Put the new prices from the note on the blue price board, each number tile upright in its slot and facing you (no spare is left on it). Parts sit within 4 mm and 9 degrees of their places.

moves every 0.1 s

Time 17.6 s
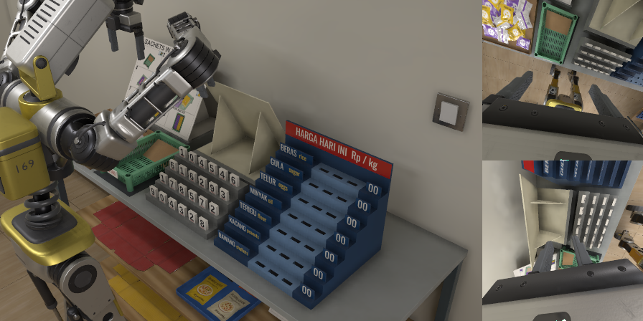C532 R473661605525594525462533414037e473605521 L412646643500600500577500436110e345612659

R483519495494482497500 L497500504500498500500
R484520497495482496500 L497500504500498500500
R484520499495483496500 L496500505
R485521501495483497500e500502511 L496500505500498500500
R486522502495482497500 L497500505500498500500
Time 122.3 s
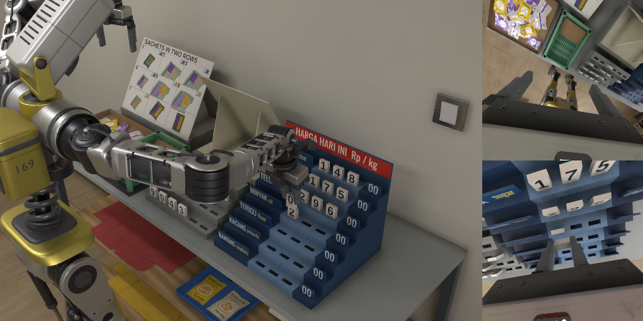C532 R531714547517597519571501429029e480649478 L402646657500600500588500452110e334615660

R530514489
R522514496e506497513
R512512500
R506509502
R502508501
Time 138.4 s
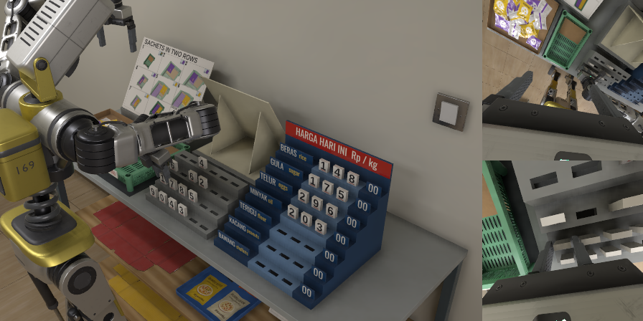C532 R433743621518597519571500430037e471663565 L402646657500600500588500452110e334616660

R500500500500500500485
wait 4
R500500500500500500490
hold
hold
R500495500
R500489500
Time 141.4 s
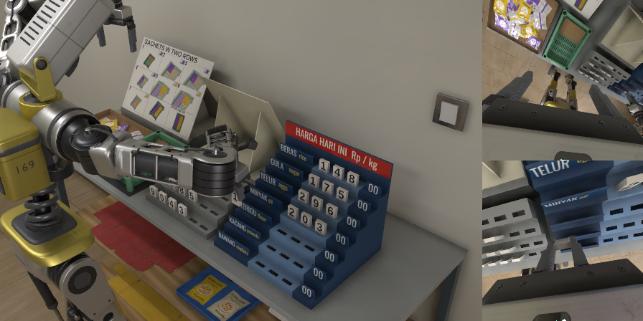C532 R495722562517597519571501430029e482650482 L402646657500600500588500452110e334616660

R544498467
R544498468
R542503475
R539508483
R531512492
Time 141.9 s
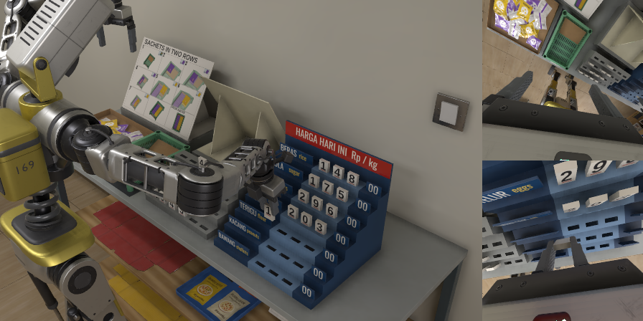C532 R517723546517597519571501430029e477653473 L402646657500600500588500452110e334616660

R522513498
R513512501
R506510501
R502507501e502497504 Le500501500
R501504500
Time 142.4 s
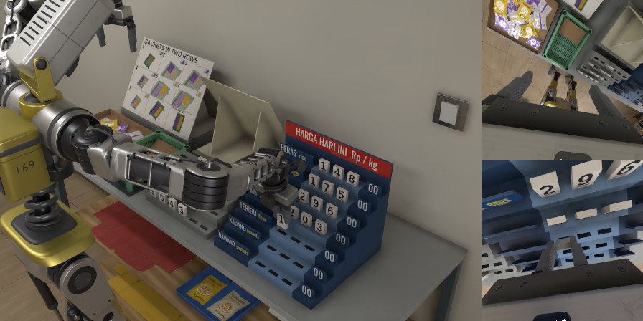C532 R523729546518597518571500430029e479653477 L402646657500600500588500452110e334616660

R500501501
R499501500
hold
hold
hold
R500505499500501499500
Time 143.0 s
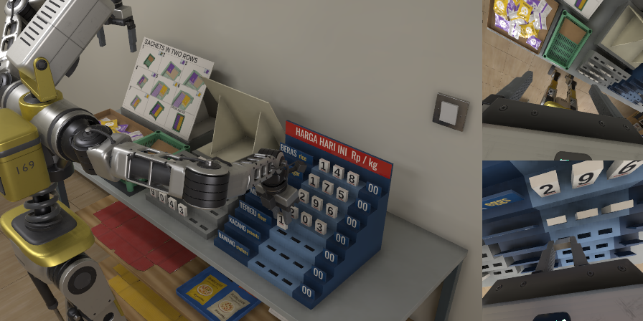C532 R523729546518597519571500430029e479652477 L402646657500600500588500452110e335616660

R500510499
R499511500
R500510500
R500509500
R500508500
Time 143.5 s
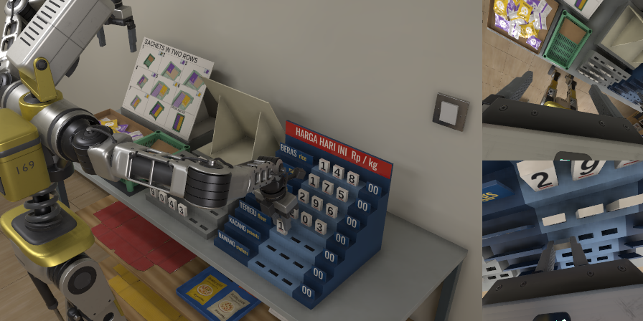C532 R523735546519597518571500429029e480653478 L402646657500600500588500452110e335616660

R500506500
R500505500
hold
hold
hold
R500501500499500500514
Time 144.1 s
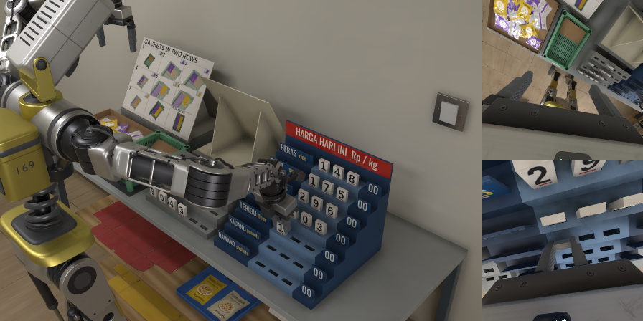C532 R523736546519596518570500429029e480653478 L402646657500600500588500452110e335616660

R500501500499500500508
R501501500
hold
R500500500
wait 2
R498493498
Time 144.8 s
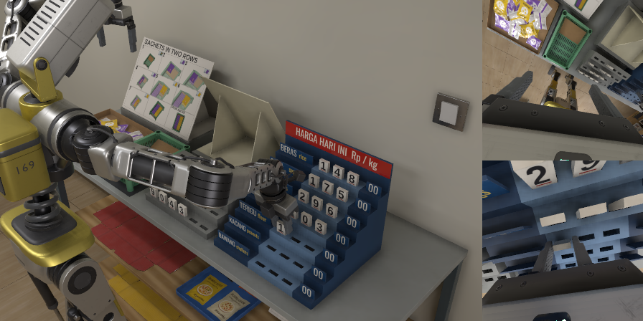C532 R523736546519597518571499429037e480653479 L402646657500600500588500452110e335616660

R495486495
R493480493
R489477494
R483477501
R475481510
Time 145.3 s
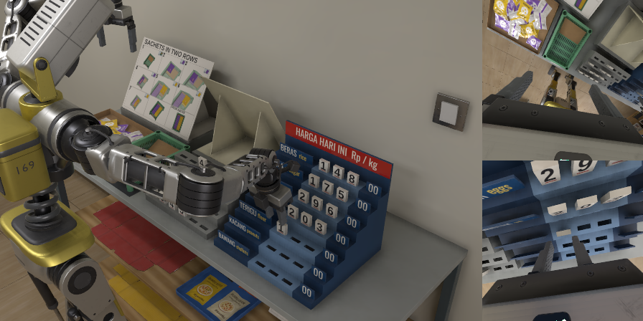C532 R518726544519597518571499429037e476653472 L402646657500600500588500452110e335616660

R469489521
R465497530
R464501534e513492523
R464501534501500501500e514491527
R464501534
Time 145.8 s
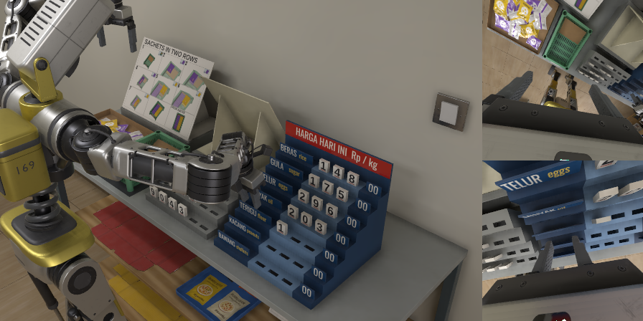C532 R501723560519597518570499429037e481650481 L402646657500600500588500452110e335616660

R463502534
R463501534
R463501534
R464501534e509494546
R464501534e506494549
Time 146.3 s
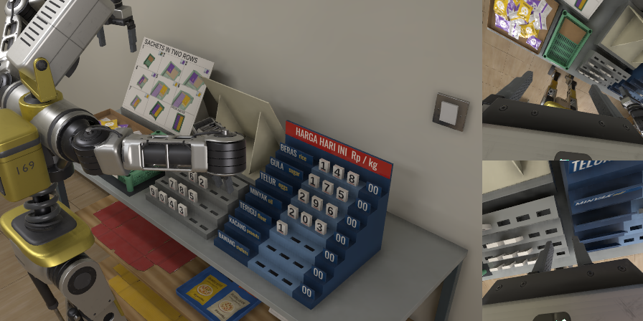C532 R482724579519597518570500429037e489648503 L402646657500600500588500452110e335616660

R464501534e502498551
R465502533e499501549
R471503532e496502545
R478505529e495503538
R486507523e494505530
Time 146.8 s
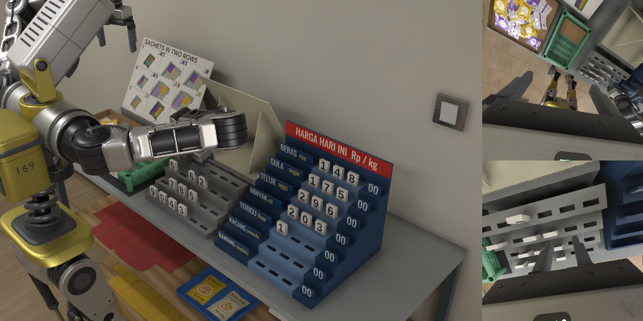C532 R466726597519597518570500429037e489648528 L402646657500600500588500452110e335616660

R493508517
R498507510
R500504506
hold
hold
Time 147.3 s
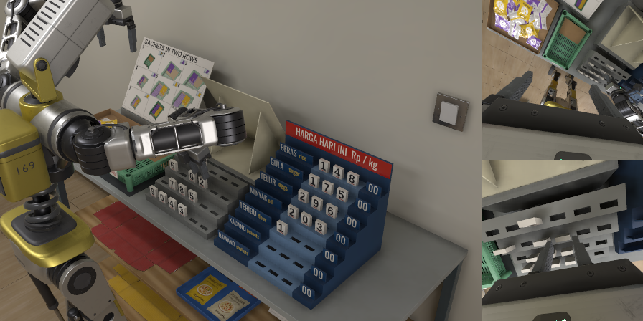C532 R465729602519597518570500429037e488650534 L402646657500600500588500452110e335616660

hold
R501508501
R503516503
R503517503
R503513502
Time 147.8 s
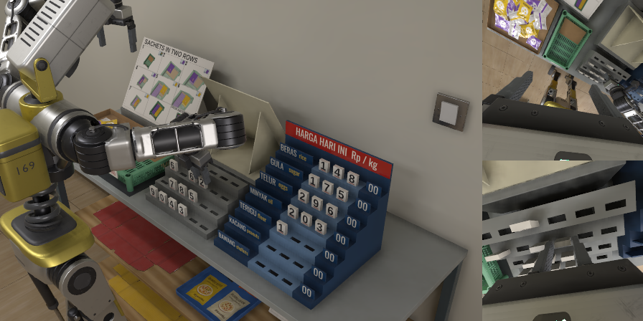C532 R466734603519597518570500429037e488653535 L402646657500600500588500452110e335616660

R501508502
R500504501
hold
R501501500
R500500500500500500485
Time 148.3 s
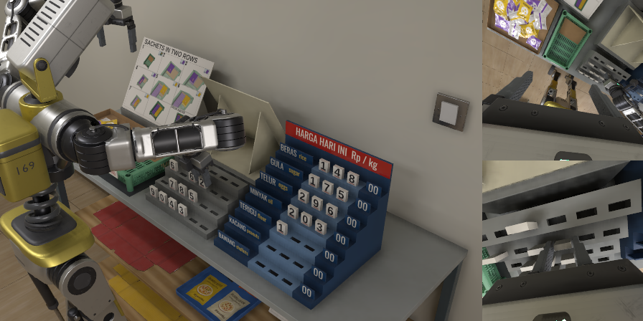C532 R466736604519597519570500429037e488654535 L402646657500600500588500452110e335616660

R500500500
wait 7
R500500500500500500490
hold
hold
R500495500
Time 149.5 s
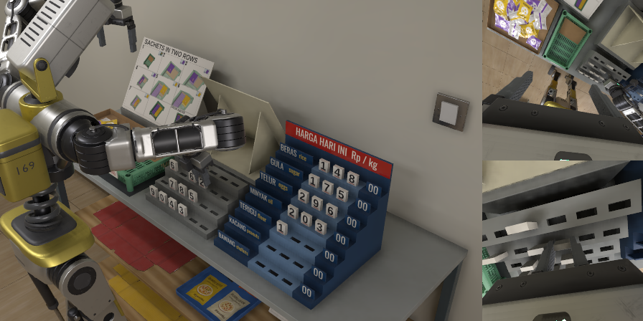C532 R466736604519597518570500429029e488654535 L402646657500600500588500452110e335616660

R500489500
R498481498
R496477494e501484494
R497473488
R500473482
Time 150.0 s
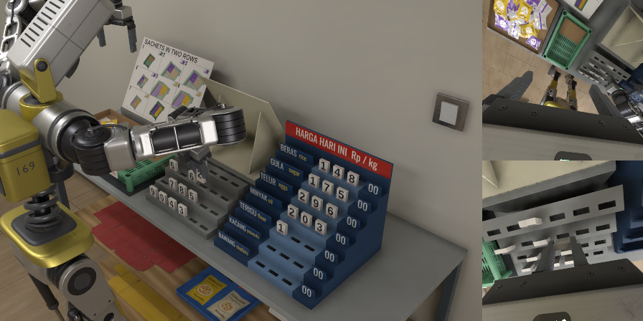C532 R465726601519596519571500429029e488648532 L402646657500600500588500452110e335616660

R509475475
R519480470
R530490466
R537499464e501501447
R540503463e497503447
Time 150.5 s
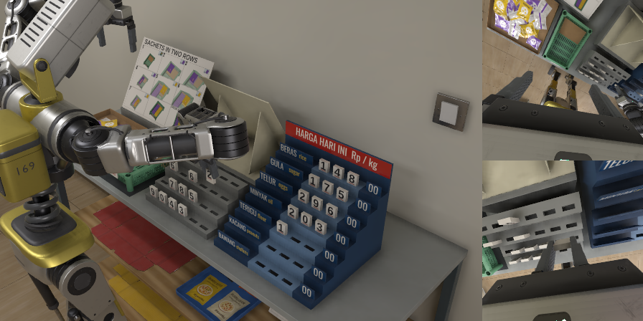C532 R476718584518596519571500429029e489645509 L402646657500600500588500452110e335616660

R540503463e493505449
R541502464
R541502464
R541503463
R541503463
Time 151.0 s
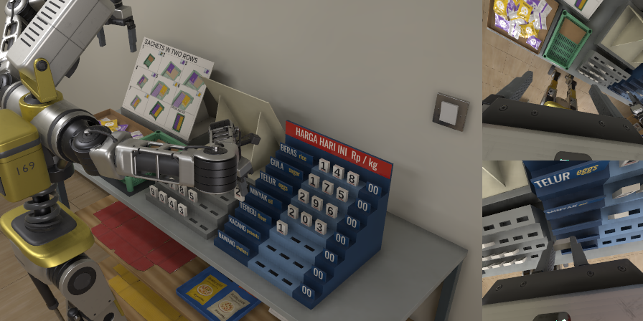C532 R497719564518597519571501429029e483650483 L402646657500600500588500452110e335616660

R541502463
R541502463
R540502463
R540503465
R539507472
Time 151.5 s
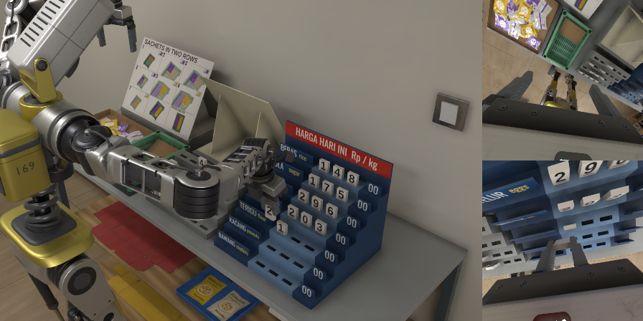C532 R517721543518597519571501429029e474654470 L402646657500600500588500452110e335616660

R537510481
R530513490
R522514496e507497511
R512513499e506497509
R506510501e504498506
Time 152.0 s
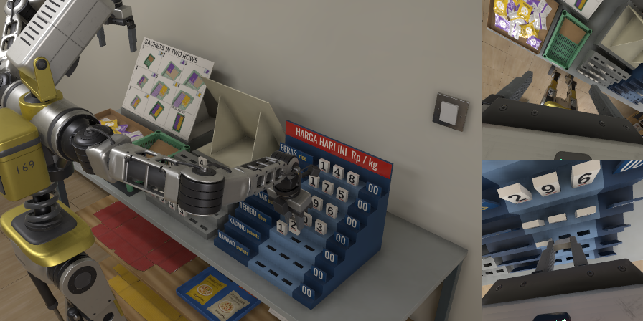C532 R531727537518597519571501429029e477653474 L402646657500600500588500452110e334616660

R502507501e502500504
R500504501e501500501
Re500500499
hold
hold
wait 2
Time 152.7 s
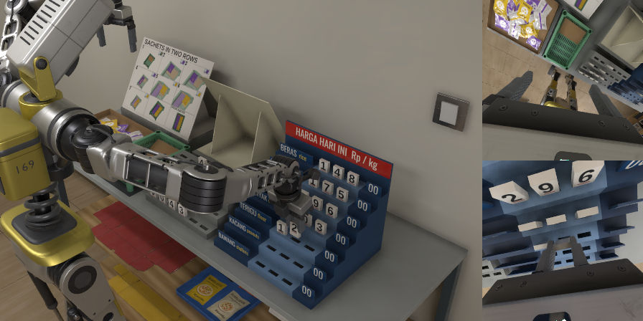C532 R532729537518597519570500429029e478653475 L402646657500600500588500452110e334616660

R501504500
R502509500
R501511500
R500510500
R500509500
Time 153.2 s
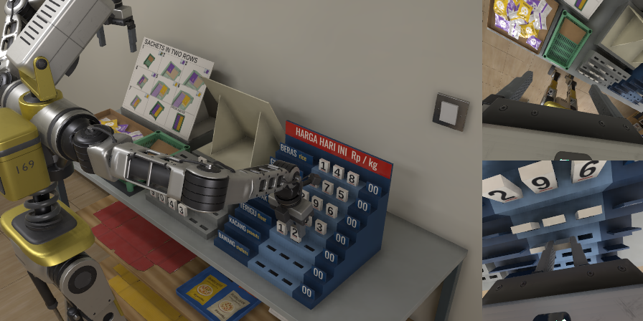C532 R532733537518597519570500429029e479654476 L402646657500600500588500452110e334616660

R500508500
R500509500
R500510500
R500503500
R500501500
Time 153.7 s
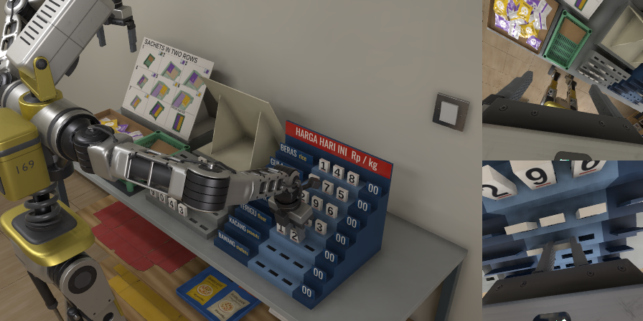C532 R532736537518597519570500429029e479654477 L402646657500600500588500452110e334616660

hold
hold
R500501500500500500514
R500501500500500500508
hold
hold
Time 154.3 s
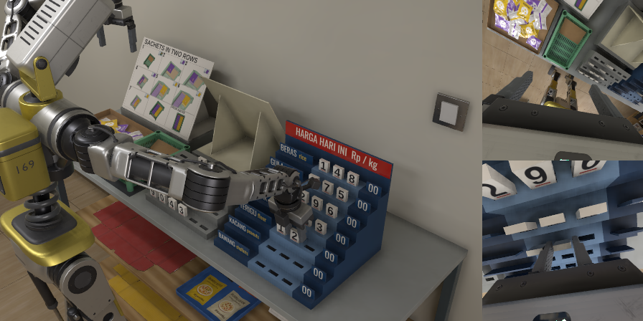C532 R532736537518597518570500429037e479654477 L402646657500600500588500452110e334616660

hold
hold
R498493498
R496485495
R493479493
R490477494
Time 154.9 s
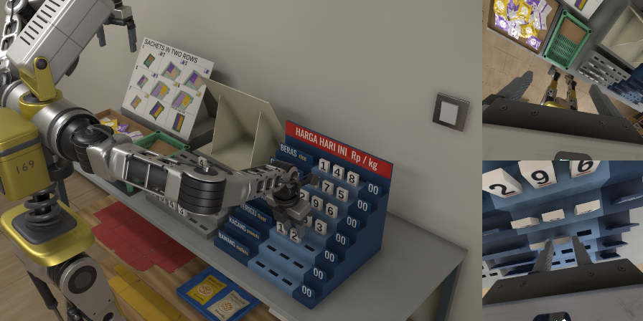C532 R530731535518597519570500429037e477654473 L402646657500600500588500452110e334616660

R484477502
R477480512
R471486525
R468494534
R466497539e513493520 Le500500499
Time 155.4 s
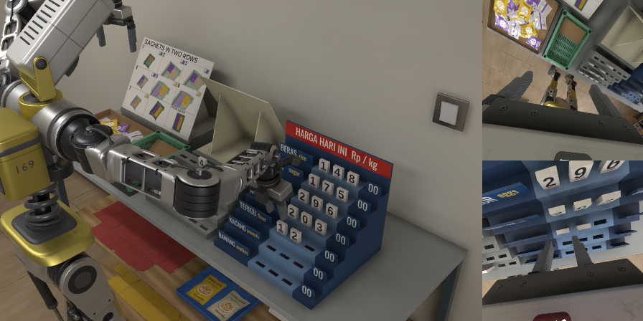C532 R518722545519596518570500429037e476653472 L402646657500600500588500452110e334616660

R466497539
R466496539
R465498539
R466497539
R466497539e513490539
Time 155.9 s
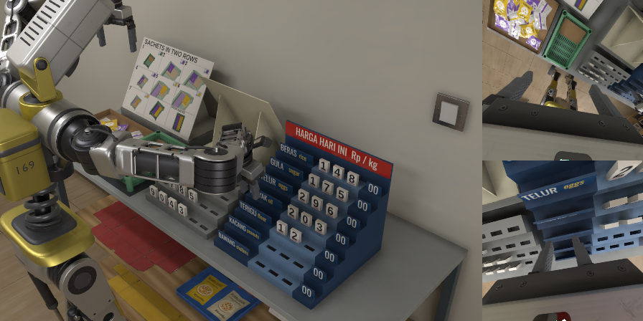C532 R501720567519597518570500429037e484649487 L402646657500600500588500452110e334616660

R466497539e511489544
R466496539
R466496539
R466497539
R466497539
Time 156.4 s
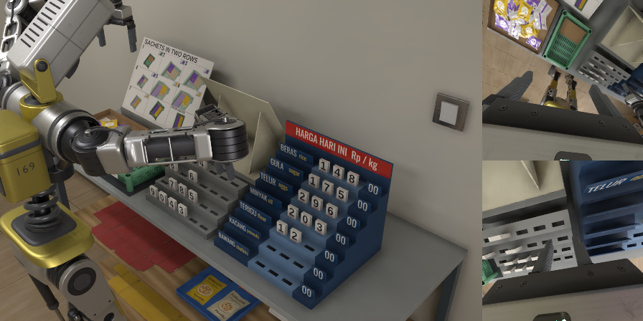C532 R483719588519597518570500429037e490645511 L402646657500600500588500452110e335616660

R466497539e496494551
R466497538
R467497538500499500500
R473501535
R481504531
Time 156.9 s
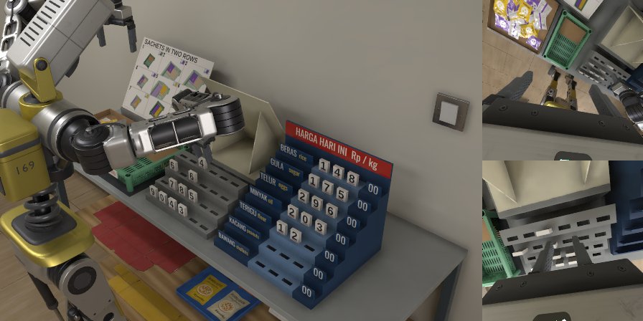C532 R467718609519597518571499429037e487644537 L402646657500600500588500452110e334616660

R489507525
R495507519e492503519
R498506512
R500504506
hold
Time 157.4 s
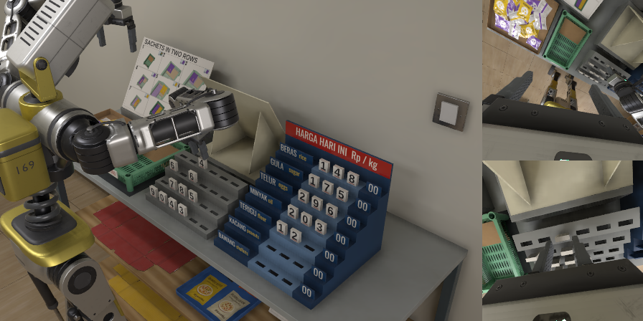C532 R464721618519597518571500429037e484646547 L402646657500600500588500452110e334616660

hold
hold
R501508501
R502515502
R502517503
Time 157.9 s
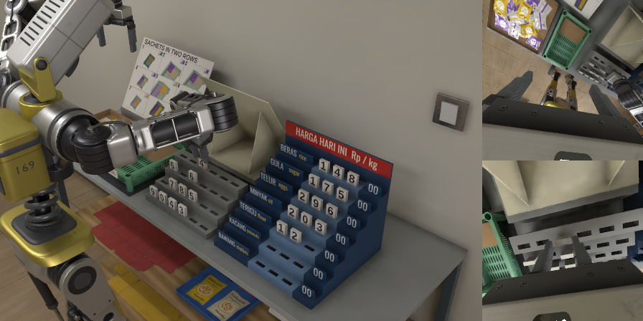C532 R465725619518597518571500429037e483648547 L402646657500600500588500452110e334616660

R502513503
R501509502
R501504501
hold
hold
R500500500500501500485
